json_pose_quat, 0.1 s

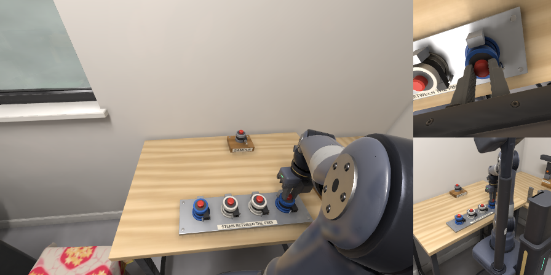R 330 -161 77, 0 0 -100, 0 -100 0, 21. Base. Camera 26 146 584, 78 -7 -62, -9 -100 0
{"arm": {"position": [0.330, -0.161, 0.077], "rotation": [0.002, -1.000, -0.002, 0.000], "gripper": 0.021}, "base": [0.000, 0.000, 0.000]}

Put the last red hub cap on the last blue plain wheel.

{"arm": {"position": [0.330, -0.161, 0.076], "gripper": 0.000}}
